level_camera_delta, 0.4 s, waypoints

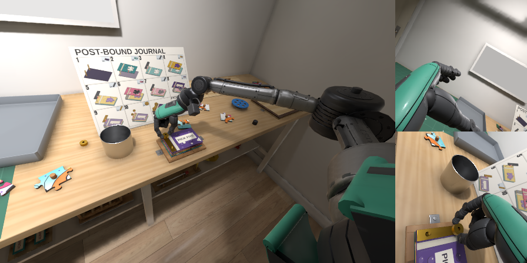R -59 382 416, 1 100 -2, -100 1 4, 0, tips 3 36 124, 26 58 125, 7 45 69, -10 42 62, -21 40 56. L -470 153 -114, 17 14 98, 89 41 -21, 96, tips 15 12 123, 21 -106 124, 4 -106 125, -13 -107 122, -28 -104 102. Base. Head -37 29. Camera 439, 10 64 76, 99 -15 0

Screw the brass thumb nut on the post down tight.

R500500500500500500499t513510497i494490496m500500499r500500500l500500500 L500500500 B500500500
